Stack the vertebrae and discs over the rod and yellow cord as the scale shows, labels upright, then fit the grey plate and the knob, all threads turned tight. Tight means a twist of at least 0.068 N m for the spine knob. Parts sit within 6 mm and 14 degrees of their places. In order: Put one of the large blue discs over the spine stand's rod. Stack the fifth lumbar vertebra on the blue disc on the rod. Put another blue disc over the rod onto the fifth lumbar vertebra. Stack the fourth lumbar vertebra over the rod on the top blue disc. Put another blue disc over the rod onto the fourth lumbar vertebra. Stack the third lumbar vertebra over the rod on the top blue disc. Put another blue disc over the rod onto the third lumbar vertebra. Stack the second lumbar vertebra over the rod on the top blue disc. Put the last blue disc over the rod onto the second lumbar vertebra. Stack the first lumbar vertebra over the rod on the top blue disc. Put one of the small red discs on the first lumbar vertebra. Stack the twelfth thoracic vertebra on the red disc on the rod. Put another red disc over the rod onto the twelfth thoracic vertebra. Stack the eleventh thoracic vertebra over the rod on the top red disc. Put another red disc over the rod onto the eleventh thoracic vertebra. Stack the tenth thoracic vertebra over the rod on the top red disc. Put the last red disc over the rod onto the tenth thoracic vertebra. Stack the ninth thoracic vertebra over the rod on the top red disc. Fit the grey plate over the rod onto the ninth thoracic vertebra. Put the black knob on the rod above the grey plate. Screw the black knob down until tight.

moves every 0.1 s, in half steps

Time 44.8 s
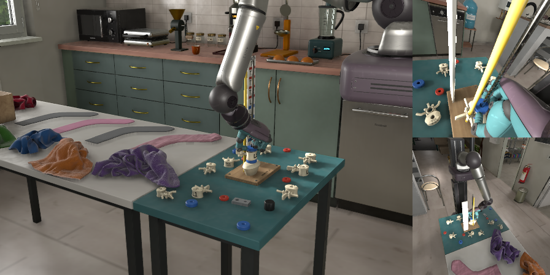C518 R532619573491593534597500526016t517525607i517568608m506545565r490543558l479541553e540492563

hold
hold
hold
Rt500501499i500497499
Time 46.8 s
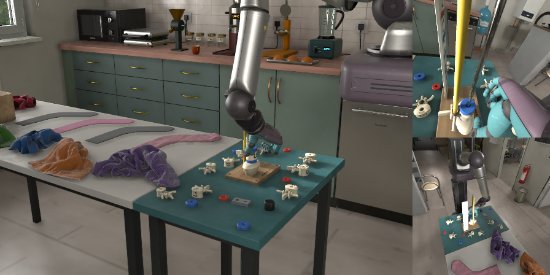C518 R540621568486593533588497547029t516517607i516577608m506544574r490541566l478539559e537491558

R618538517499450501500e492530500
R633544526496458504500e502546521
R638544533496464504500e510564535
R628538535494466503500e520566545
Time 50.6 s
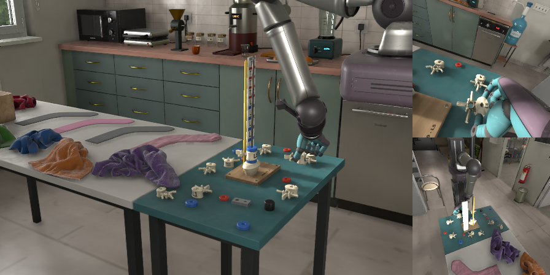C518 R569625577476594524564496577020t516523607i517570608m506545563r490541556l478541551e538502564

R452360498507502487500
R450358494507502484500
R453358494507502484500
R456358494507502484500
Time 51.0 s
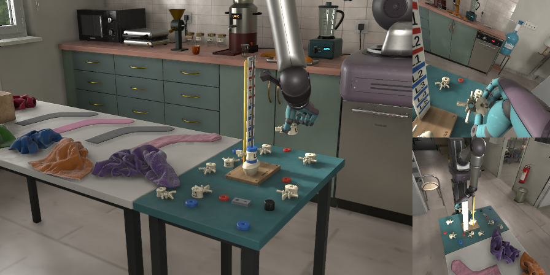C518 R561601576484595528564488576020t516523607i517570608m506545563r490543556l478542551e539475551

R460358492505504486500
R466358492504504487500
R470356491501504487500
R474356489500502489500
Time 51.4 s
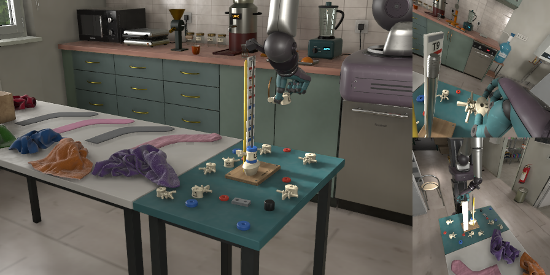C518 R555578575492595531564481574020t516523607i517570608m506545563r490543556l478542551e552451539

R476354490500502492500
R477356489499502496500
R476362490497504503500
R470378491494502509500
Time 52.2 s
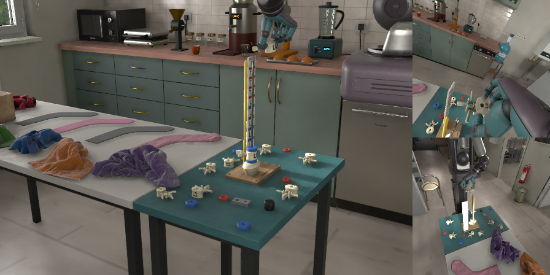C518 R542543572483595526567491574020t516523607i517570608m506545563r490543556l478542551e587428522

R429502504495500523500
R446512504496500518500
R466512503
R486508500
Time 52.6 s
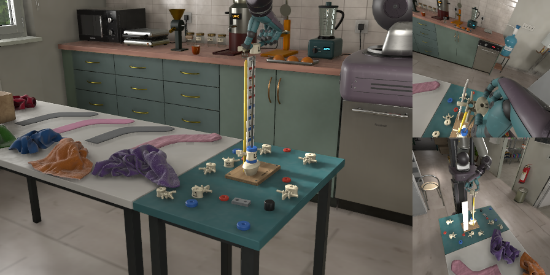C518 R533544573475594524567499574020t516523607i517570608m506545563r490543556l478542551e584429524

hold
hold
hold
R503502500499508501500
R500504500500514500500
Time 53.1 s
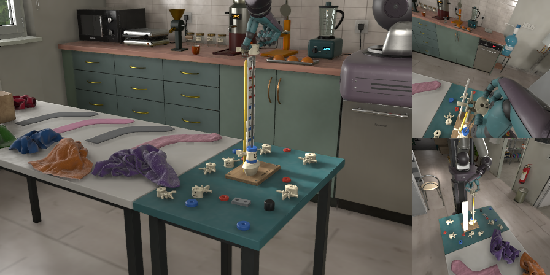C518 R532545573474594524568500573020t516523607i517570608m506545563r490543556l478542551e583430524

R500508500500514500500
R500512500
R503516500
R503518500
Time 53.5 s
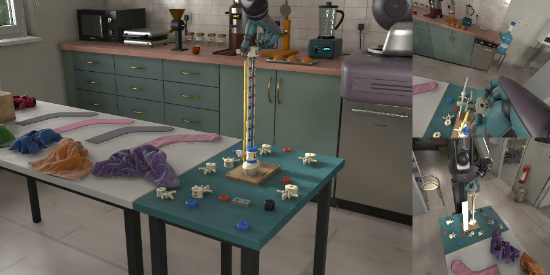C518 R532547573476594526572500569020t516523607i517570608m506545563r490543556l478542551e580431526

R504522499
R503526500
R503530500
R503534500
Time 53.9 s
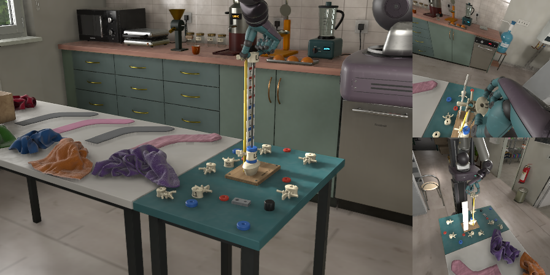C518 R532551573476594526572500569020t516523607i517570608m506545563r490543556l478542551e576432527

R503546500
R504564501
R503586500
R503606500
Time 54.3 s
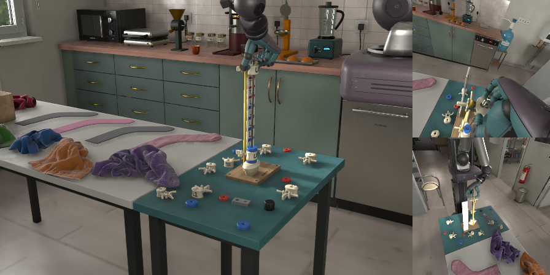C518 R532561573476594526572500569020t516523607i517570608m506545563r490543556l478542551e568437531

R503624500
R503638500
R503644500
R504646499
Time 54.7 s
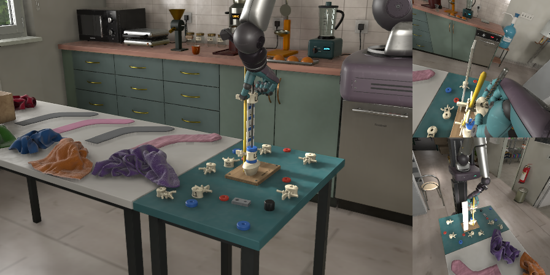C518 R532582573476594526572499569020t516523607i517570608m506545563r490543556l478542551e550451537

R506642500
R506632500
R503608500
R503580500
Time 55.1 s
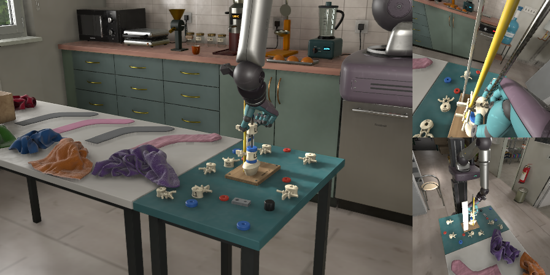C518 R532605573476594526572500569020t516523607i517570608m506545563r490543556l478542551e536470539

R503554500
R503534500
R503522500
R503514500
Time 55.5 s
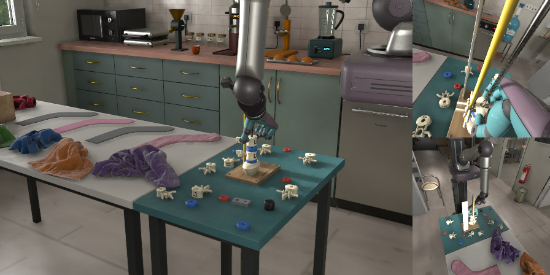C518 R532612573476594526572500569020t516523607i517570608m506545563r490543556l478542551e532478540

R503510500
hold
R503504500
hold
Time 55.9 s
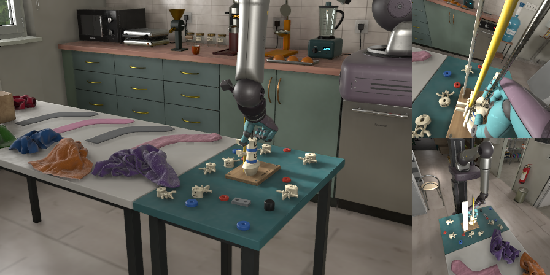C518 R532614573476594526572500569020t516523607i517570608m506545563r490543556l478542551e531479540

hold
hold
Rt501504499i501495498
R501498501t499500500i500499500
Rt500498500i500502500
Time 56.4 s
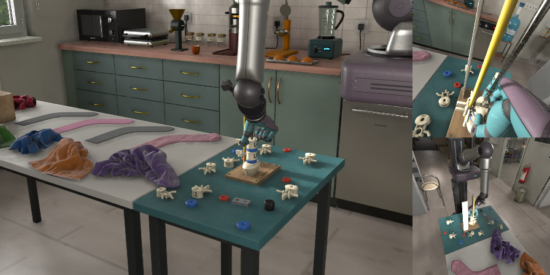C518 R532614573476594526572500569020t517522607i517570608m506545563r490543556l478542551e531479540

Rt498495500i499504500
Rt498493500i499508499m500499503r500499502l500499501
Rt499494500m500499507r500497503l501497503
Rt501498500i500504500m500498507r500498506l500499504
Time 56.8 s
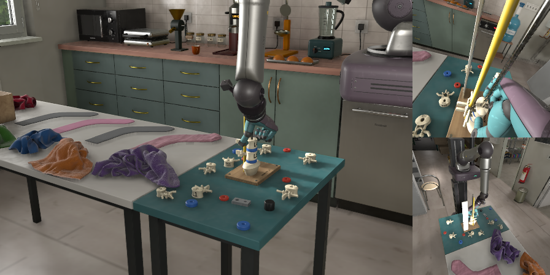C518 R532614573476594526572500569029t515516607i516577607m506544566r490541557l478541552e531479540

Rm500499507r500499504l500499503
Rm500500505r500500503l501499506
R503498500r500500502
R507498496r500500502
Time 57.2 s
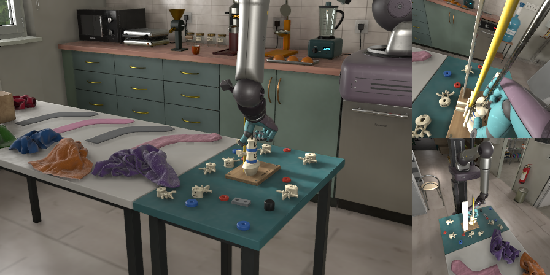C518 R532614573476594526572500569030t516516607i516578608m506543573r490540562l479539558e531479540

R511498486r500500502
R511500469r500500502
R508502446r500500502
R493510427500502500500t500502500i500498500
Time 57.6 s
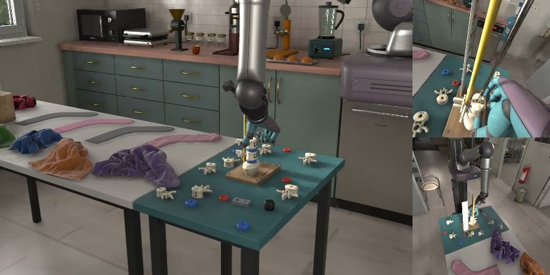C518 R533613570476594526572500569030t516516607i516578608m506544574r490540564l479539559e531479538

R472518409t500505499i500495499m500500499r500500499l500501499
R446526400t500502500i500498500m500500501r500500501l500501500
R423532395
R404538395l500500501
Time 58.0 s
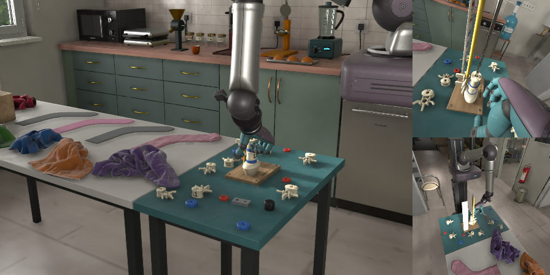C518 R526617553476594526573499568025t516519607i516575607m506543574r490540566l479540559e526484531

R391540400t500499500
R384542404
R380542411
R380540417499498501500
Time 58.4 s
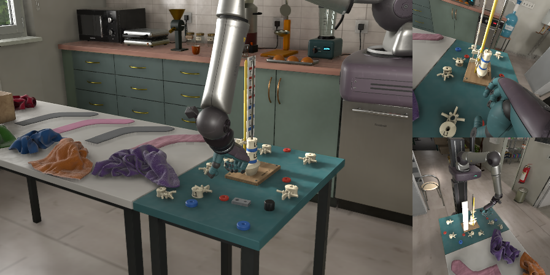C518 R507624537477594526573499568026t516518607i516576608m506544575r490540566l479539560e522495524

R384538424
R403532436
R429524453499498501500
R459516471
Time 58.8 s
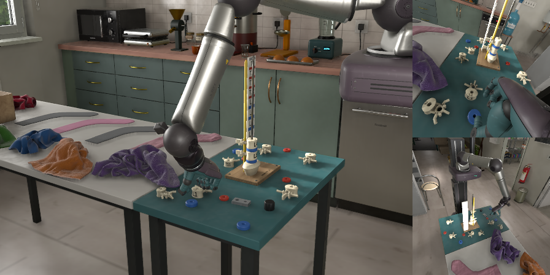C518 R490630526476594526573499569026t516518607i516576608m506544575r490540566l479539560e519507517

hold
hold
hold
R501498501
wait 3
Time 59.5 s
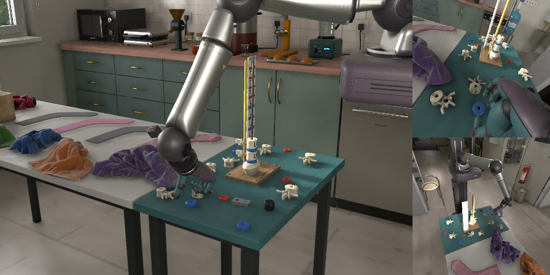C518 R487631524476594525572500569026t516518607i516576608m506544575r490540566l479539560e519509516

R507512507
R511526511
R513540513
R510544510t501505500i501495500
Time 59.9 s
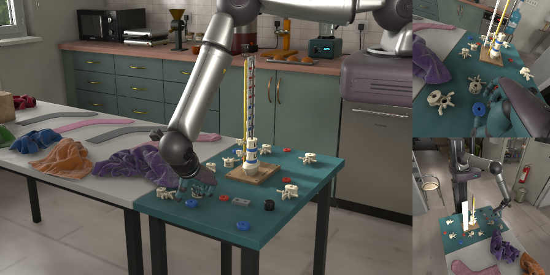C518 R488635525476594525572500569026t516518607i516576608m506544575r490540566l479539560e519512516

R507540504
R504530501
Ri500495500
Ri500495500
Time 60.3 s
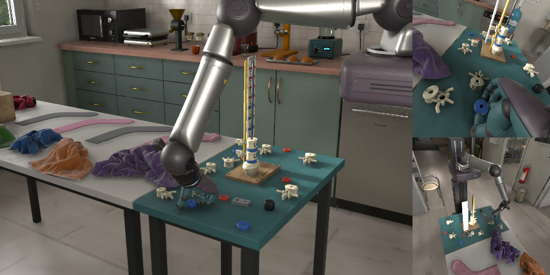C518 R489640526476594525572500569019t517523607i517570608m506544575r490540566l479539560e519517516

R504502501499500499500i500495500
Ri500499500
Rt500502499i500498499m500500499r500500499l500500499
Rt500505498i501496498m500500497r500500497l500500497
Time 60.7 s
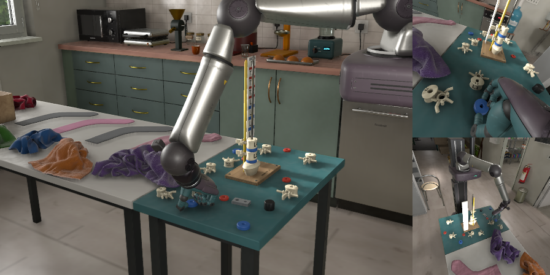C518 R489641526476594525572500569017t517523606i517567608m506544574r490540566l479539560e519517516

Rt500506498i501494497l501500497
Ri501494498m500500497r500500497
Rt500506499i501492498m500500497r500500497l501501498
Rt500506498m500500497l500500498
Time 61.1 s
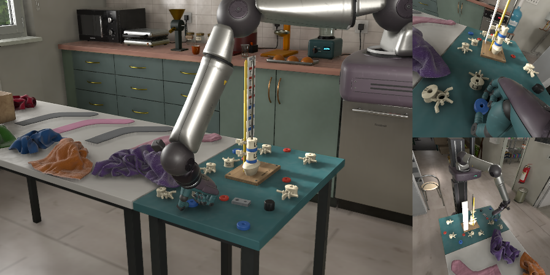C518 R489641526477594525572500569016t517525606i517567608m506544571r490540562l479540556e519517516

Ri501492497m500500497r500500497l500500498
Rm500500497r500500497l500500498
R501498501
R501494501m500500497r500501497l500501498
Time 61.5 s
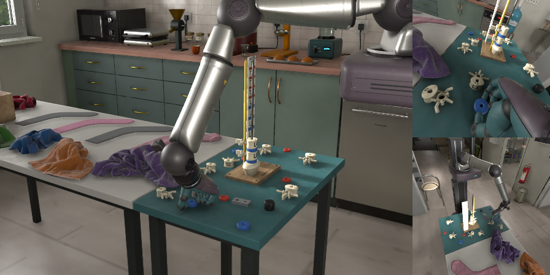C518 R489641526477594525572500569015t517525607i517567608m506544567r490540559l479540554e519517516

R501484501
R504472501m500500497l500501498
R513446504
R524414510m500501498r499501499l500501499e504410513
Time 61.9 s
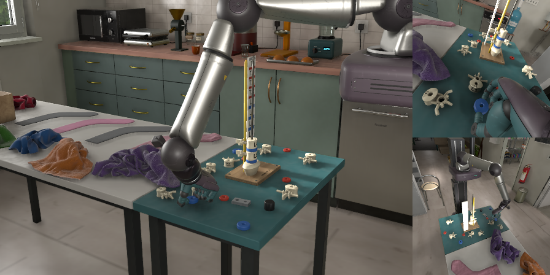C518 R490637526476594525572500569015t517525607i517567608m507544564r491541557l479541552e519513517

R538386515500502500500e512382520
R551372522e522366527
R561366529500504500500r500502499e532364533
R567366534500504500500e543364536
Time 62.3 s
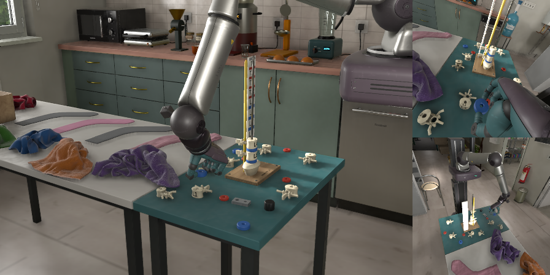C518 R495620528476594525573500569016t517525607i517567608m506545563r490542556l478542551e522492521

R568366539500506500500
R570368543500506500500
R570370548500508500500
R569372553500510500500
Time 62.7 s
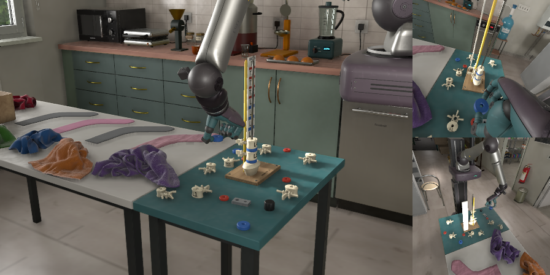C518 R507596536477594525575501566016t517525607i517567608m506545563r490543556l478542551e532470527

R566372556501512499500
R563374561501512499500
R560376567503514500500
R559378574500516500500
